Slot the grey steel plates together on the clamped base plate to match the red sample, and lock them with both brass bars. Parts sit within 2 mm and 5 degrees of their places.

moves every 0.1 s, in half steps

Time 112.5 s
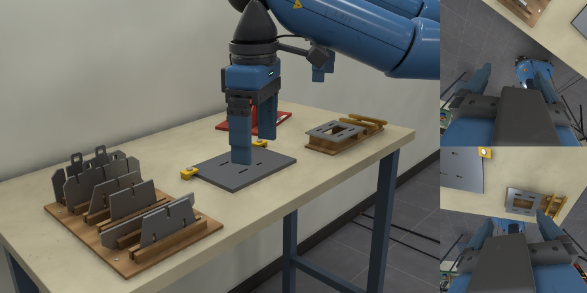C522 R560562516500600500543500590094e634528500 L509562400500600500543500590094e586527397

hold
B501502498
B505509494
B510518489
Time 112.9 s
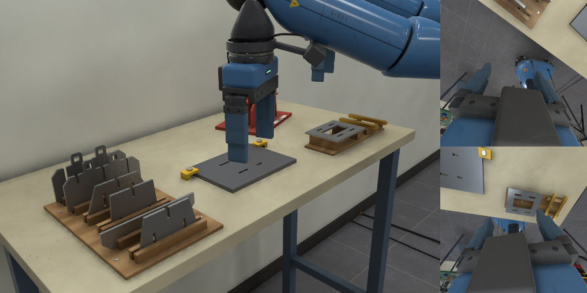C522 R559562517500600500544500590094e633528499 L508561401499600500544501590094e584527396

B515527483
B520534478
B524541474
B527547470
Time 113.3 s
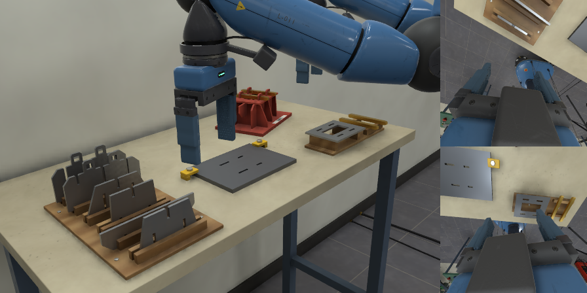C522 R549562513500600500550500586094e624528492 L489562402500600500550500586094e568527392

B530551466
B532554463
B533556462
B534557462
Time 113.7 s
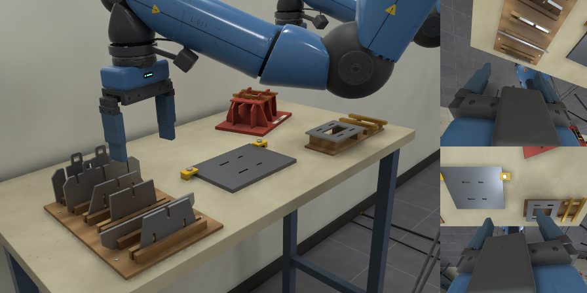C522 R535562510500600500560500580094e607528481 L463562407500600500560500580094e541527388

B534557463
B532555464
B530551466
B528546469
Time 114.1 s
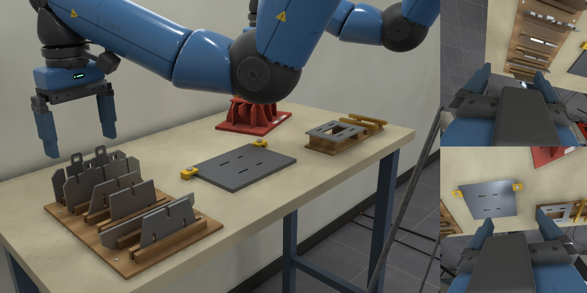C522 R520562509500600500568500573094e589528472 L437562413500600500568500573094e512527387

B524541473
L506496503 B519535478
B515527483
B511518488
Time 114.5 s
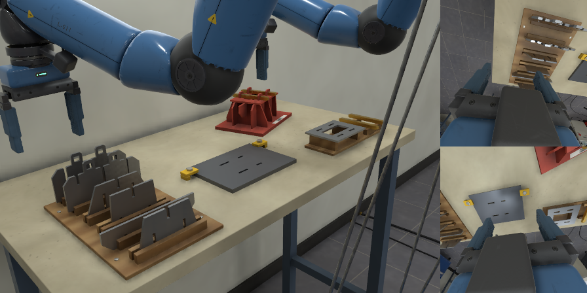C522 R512562509500600500573500569094e577528468 L423562419500600500573500569094e494527388

B505510493
R507498501
hold
hold
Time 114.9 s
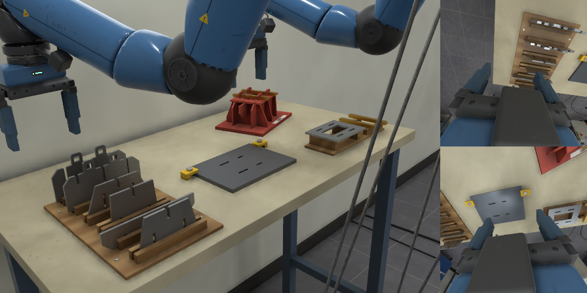C522 R512562509500600500573500568094e575528467 L422562420500600500573500568094e492527389

hold
hold
hold
R521512500500486500460 L507506517500514500460
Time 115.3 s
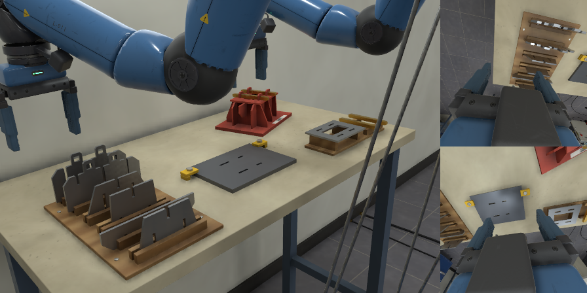C522 R512562509500600500572500569094e575528467 L422562420500600500574500567094e492527388

R551526500501468501460 L518508537500532500460
R577538502501452501460 L528510555500550500460
R591546504500438500500 L533512565500562500500
R592548502499432499500 L533516565500566500460
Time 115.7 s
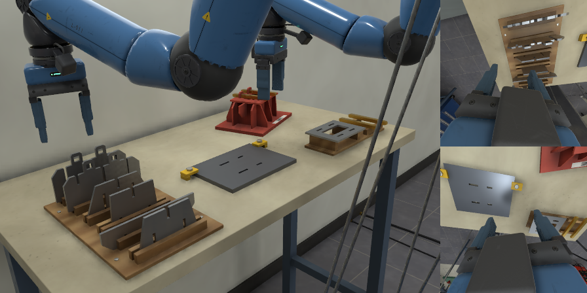C522 R529571510499600500539500592077e587532461 L428565433500600499595500532060e493527392

R585548501501432499464 L527518562500568500464
R581546500501432499500 L523520558503568500500
R579544499501430499500 L521528551501568499500
R581544500501430499500 L518544537500568500500
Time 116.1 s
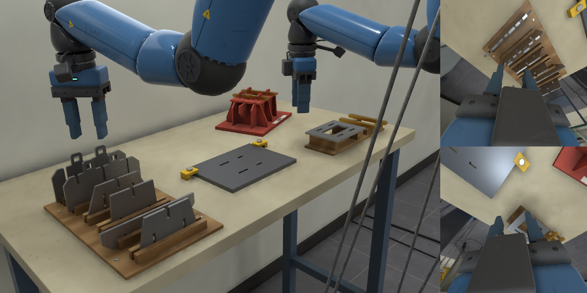C522 R547581510500600500487500599048e599535453 L433571445500600499598500480035e495526397

R585546501500430500500 L512558522501568501500
R589548502500432500500 L508570512501568501500
R589548502501434499500 L505574507500566500500
R575540500501446499500 L503574503500552500500
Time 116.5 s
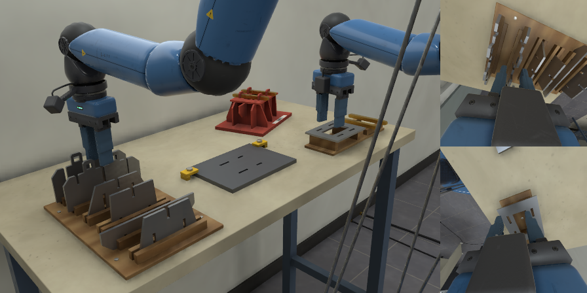C522 R567592510500600500441500581048e607535443 L435587448500600499576499435031e496527397

R555530498501464499500 L500570500500534500500
R530516500501482499500 L499562499500516500500
L499552501
L500530500501500501500
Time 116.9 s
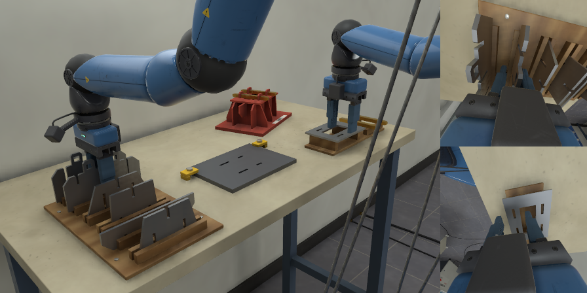C522 R572595510500600500432500573048e609535439 L434600448500600499569499427031e495526398

R500500500500500500500
hold
hold
hold
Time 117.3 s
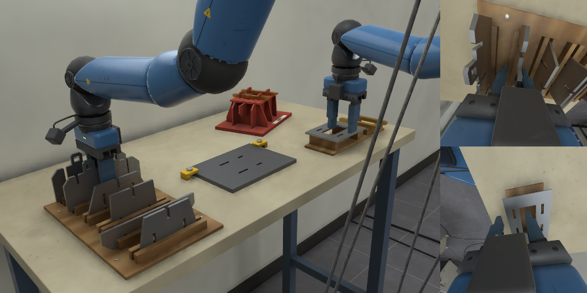C522 R572595510500600500432500573048e609535439 L434600448500600500569500427031e495526398

hold
L501498501
L503496503501502499469
hold
hold
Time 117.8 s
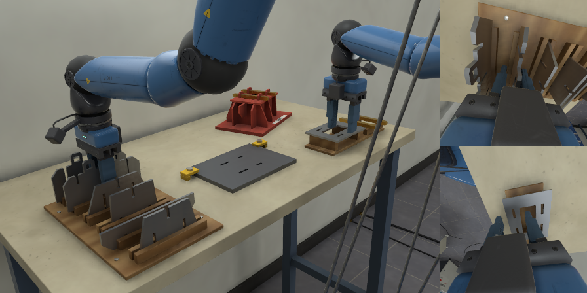C522 R572595510500600500432500573048e609535439 L435599448500600500568500427022e495526398

hold
hold
hold
L500496500
L500476500
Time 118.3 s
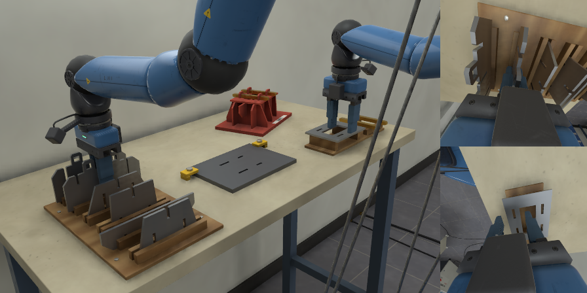C522 R572595510500600500432500573048e609535439 L435599448500600500568500427009e496526398

L504452504
L529440521
L559440539
L582456555
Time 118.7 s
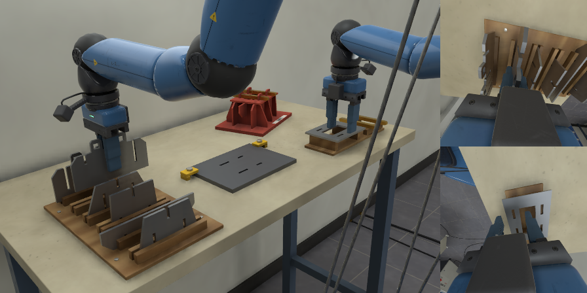C522 R572595510500600500432500573048e609535439 L441588452500600500568500427009e500528398

L600480566
L604496570500500500500
L603502571
L601506570
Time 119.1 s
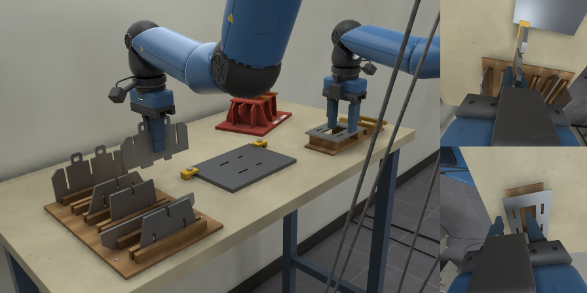C522 R572595511500600500432500573048e609535439 L463587468500600500568500427009e508529401

L601508570
L601510570
L601512570
L601518570
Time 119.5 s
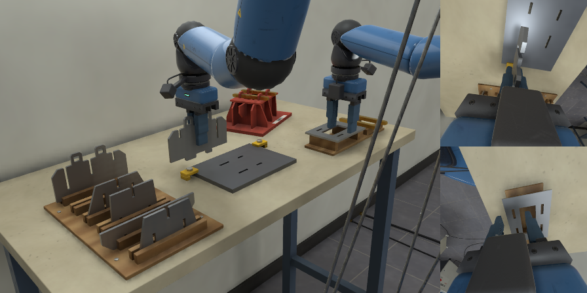C522 R572595510500600500432500573048e609535439 L485590483500600500568500427009e513527408

L595524564
L570528547
L541528529
L518518513
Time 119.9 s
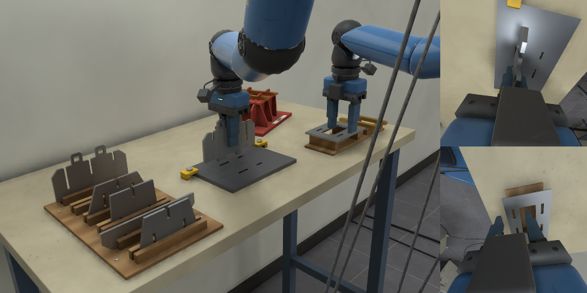C522 R572595511500600500432500573048e609535439 L501597494500600500568500427009e517524416

hold
hold
hold
L501502499500498500500
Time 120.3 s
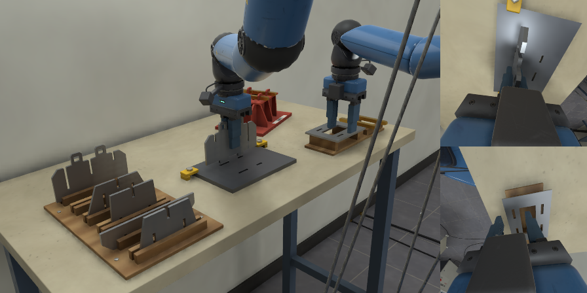C522 R572595510500600500432500573048e609535439 L501597494500600500568500427009e517523417

L501508499
L501506499
L500502500
hold
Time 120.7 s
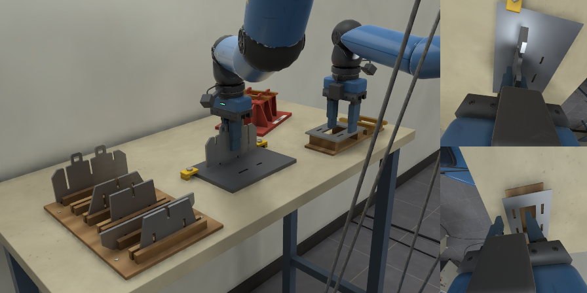C522 R572595511500600500432500573048e609535439 L501599494500600500569500427009e517523417

L499500501500500500500
L497498503
L497498503
L499500501
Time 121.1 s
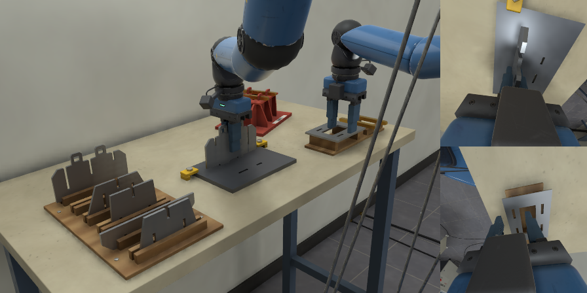C522 R572595511500600500432500573048e609535439 L501600494501600500569499427009e517523418

L501502499
L501504499
L500504500
L500502500
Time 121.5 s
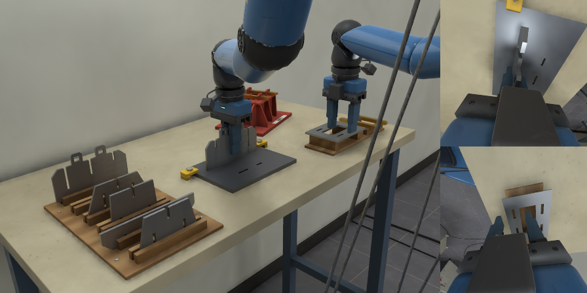C522 R572595511500600500432500573048e609535439 L501601494500600500569500427009e517523418

hold
hold
hold
L499502499500500500522
hold
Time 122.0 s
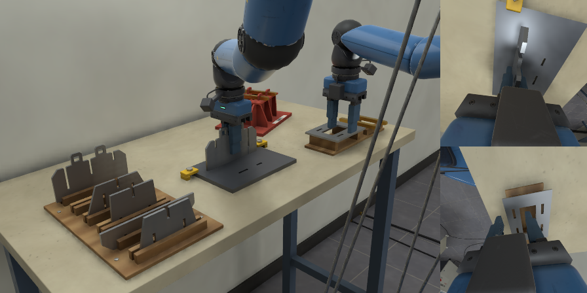C522 R572595510500600500432500573048e609535439 L501601494500600500569500427009e517523418

hold
hold
hold
L501500499
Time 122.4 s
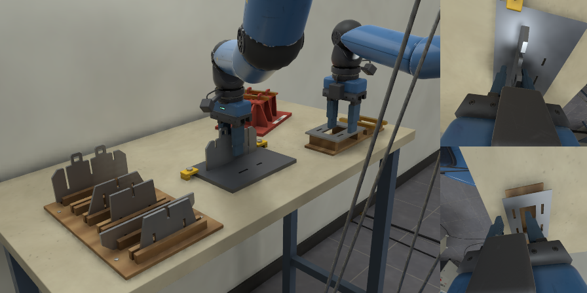C522 R572595510500600500432500573048e609535439 L501601494500600500569500427031e517523418

L501496499
L500474500
L497448500
L488422495
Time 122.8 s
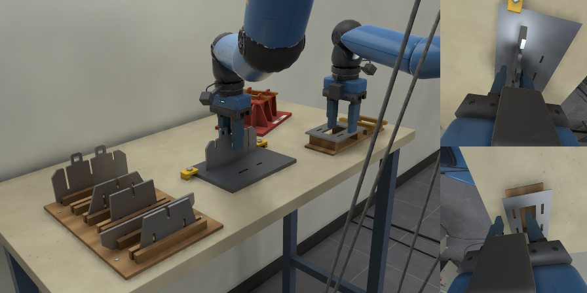C522 R572595511500600500432500573048e609535439 L501595494500600501569501427031e517524416

L475404486
L452406476
L429422466
L410446457
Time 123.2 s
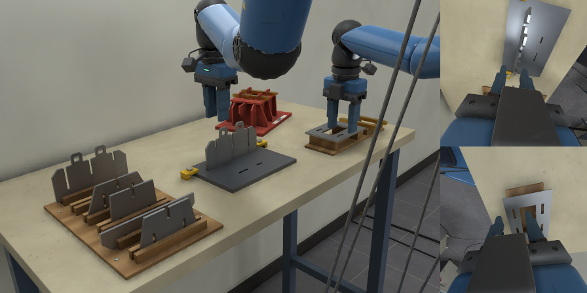C522 R572595510500600500432500573048e609535439 L491576489500600501569501427031e514525412

L400466453
L394482450
L394494450
L393502452
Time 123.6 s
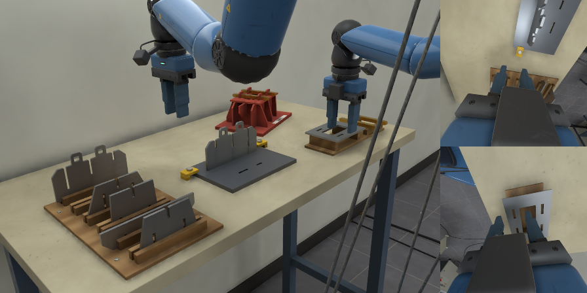C522 R572595510500600500432500573048e609535439 L468571478500600501569500427031e506526409

L393508452
L394510450
L395510449
L394510450
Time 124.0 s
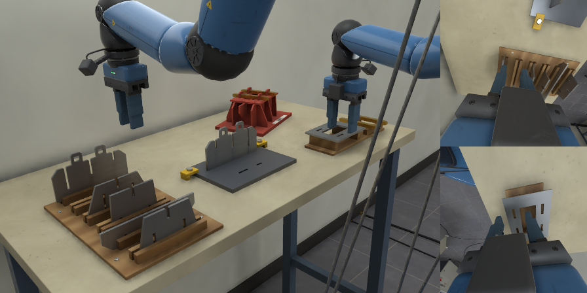C522 R572595510500600500432500573048e609535439 L445573467501600501569500427031e497523407

L398518452499500501500
L419546462
L445576475
L472586486
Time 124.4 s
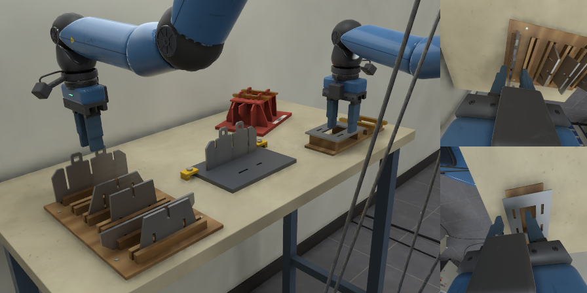C522 R572595510500600500432500573048e609535439 L427583458501600500569499427031e487519407

L490578496
L500564500
L504550501
L503528503
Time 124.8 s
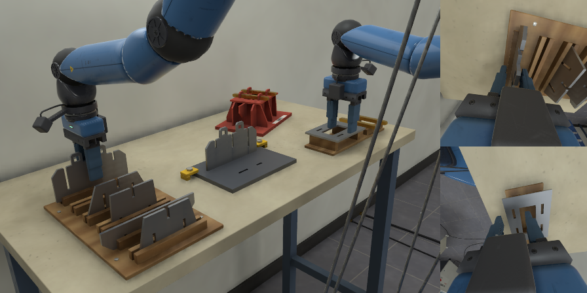C522 R572595511500600500432500573048e609535439 L425598458500600500569500427031e484516409

hold
hold
L501500499
L501500499500500500469
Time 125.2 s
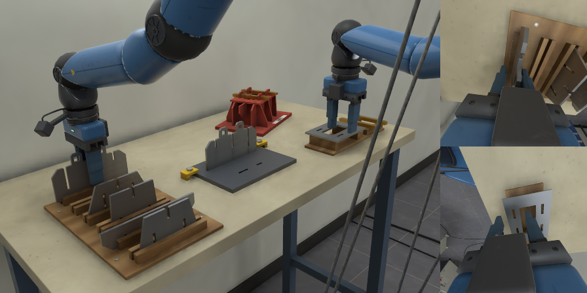C522 R572595510500600500432500573048e609535439 L425599458500600500569500427031e484516409

hold
hold
hold
hold
hold
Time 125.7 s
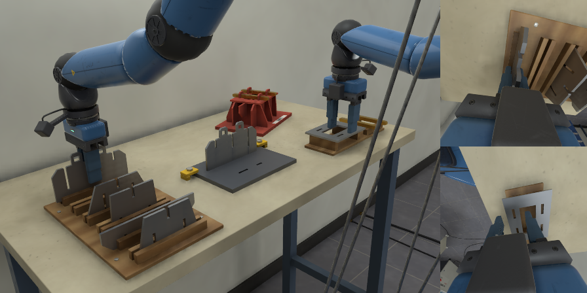C522 R572595510500600500432500573048e609535439 L425599458500600500569500427009e484516409

hold
hold
L500494500
L500476500
L501452501500496500500
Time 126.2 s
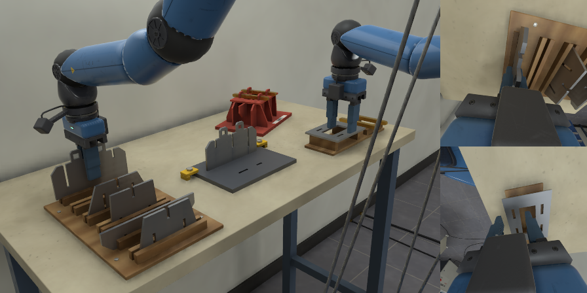C522 R572595511500600500432500573048e609535439 L425596458500600500569500428009e484517408

L509432502500476500500
L520424505500454500500
L539428511500440500500
L556444515500434500500
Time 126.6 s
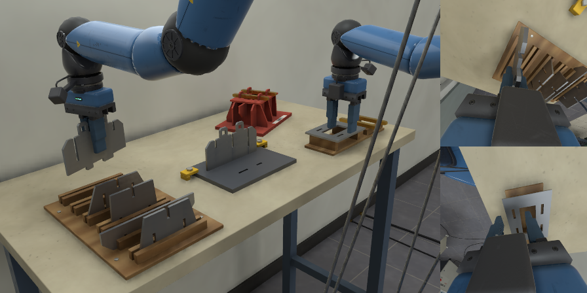C522 R572595510500600500432500573048e609535439 L431581460500600500590500457009e490521406

L567464518500434500500
L572478519499434499500
L572490519499432499500
L570496520500432500500
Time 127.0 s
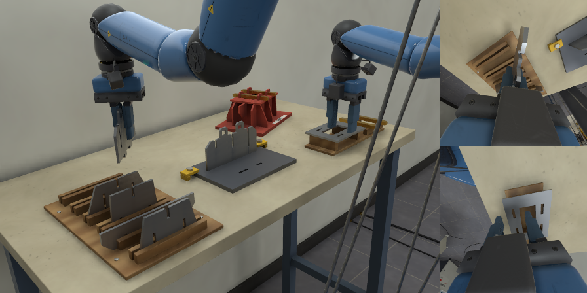C522 R572595511500600500432500573048e609535439 L447578464500600499600500507009e498525404

L569502519501434499500
L567504518501434499500
L566506516500434500500
L565508518500434500500
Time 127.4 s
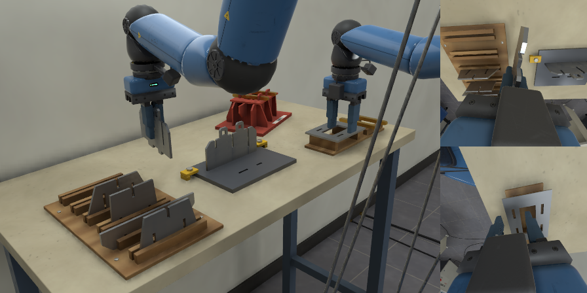C522 R572595511500600500432500573048e609535439 L461580468500600500584500555009e506528402

L563510516500434500500
L563510516500434500500
L563510516500432500500
L565510518501432499500
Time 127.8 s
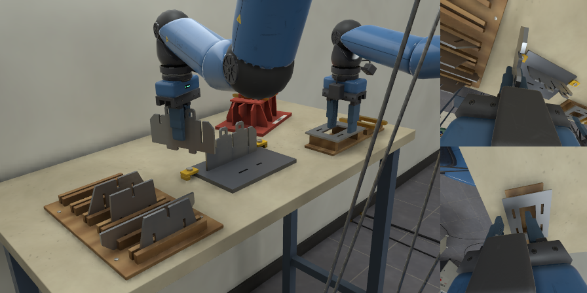C522 R572595511500600500432500573048e609535439 L475583472500600500545500589009e511530401

L566510516501434499500
L566512516500434500500
L567514518500434500500
L569514519500434500500
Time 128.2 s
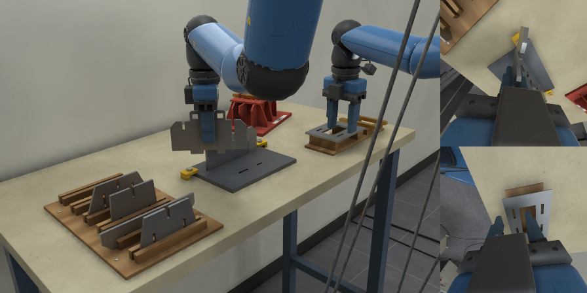C522 R572595511500600500432500573048e609535439 L490586476500600500496500600009e516530401

L570516518500432500500
L572518519500432500500
L575522519501434499500
L572526519503438500500
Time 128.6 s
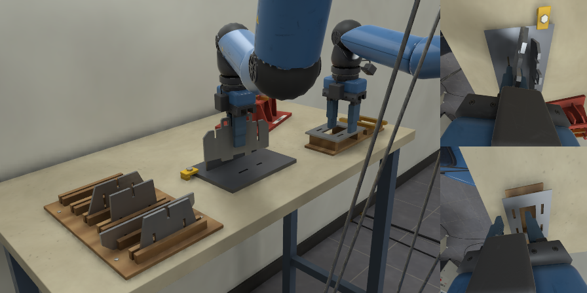C522 R572595511500600500432500573048e609535439 L506592481500600500448500585009e521530402

L553530513500452500500
L530528508500468500500
L513516504501484499500
hold
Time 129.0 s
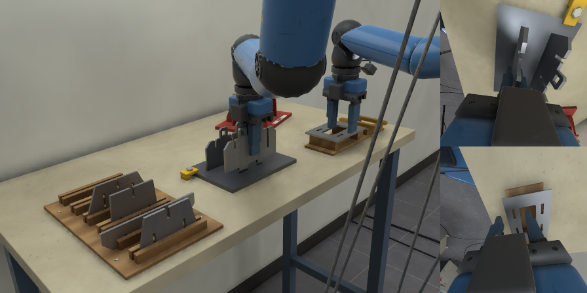C522 R572595511500600500432500573048e609535439 L512597482500600500432500573009e523530403

L499496499500500500500
hold
L501498499
L501502499
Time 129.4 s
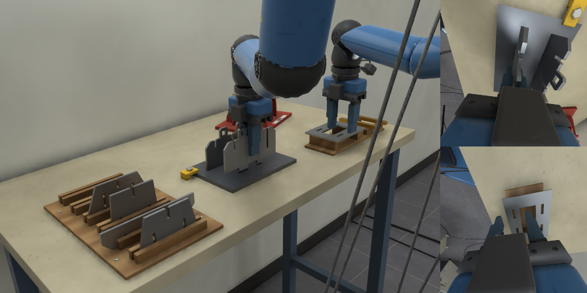C522 R572595511500600500432500573048e609535439 L512598482500600500432500573009e523530403

L503506500
L501506501
L500502500
L499500499
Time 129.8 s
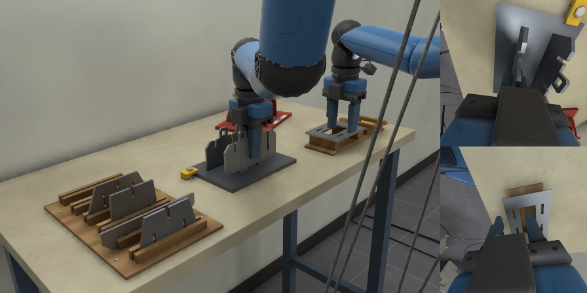C522 R572595511500600500432500573048e609535439 L512599482500600500432500573009e523530403

L497500500
hold
L499498501
L500500500
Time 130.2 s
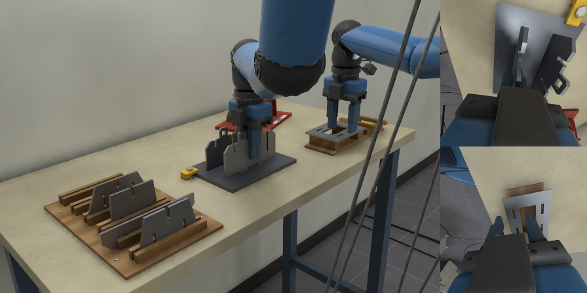C522 R572595511500600500432500573048e609535439 L512600482500600500432500573009e522530404

L501502499
L501504499
L501506499
hold
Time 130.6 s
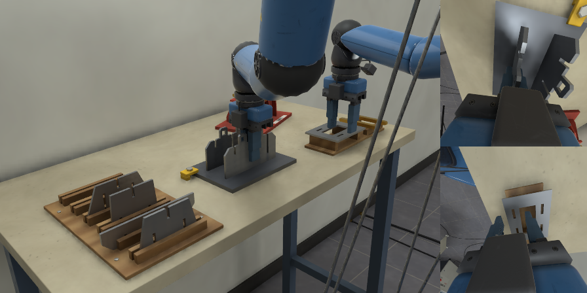C522 R572595511500600500432500573048e609535439 L512601482500600500432500573009e522530404

hold
L499502499500500500522
hold
hold
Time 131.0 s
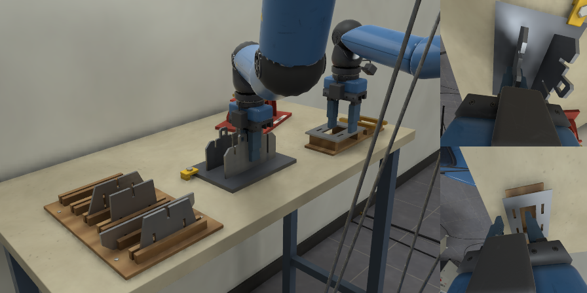C522 R572595510500600500432500573048e609535439 L512601482500600500432500573009e522530404

hold
hold
L501500499
L501496499
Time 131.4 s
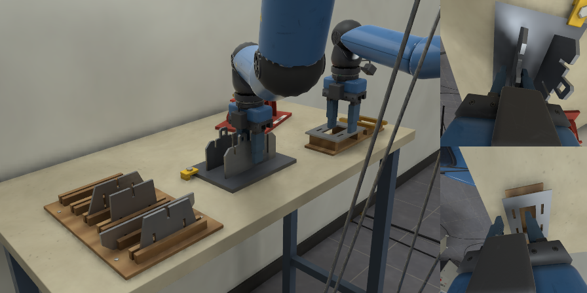C522 R572595511500600500432500573048e609535439 L512601482500600500432500573031e522530404

L501474499
L500446500
L497414495
L489398482
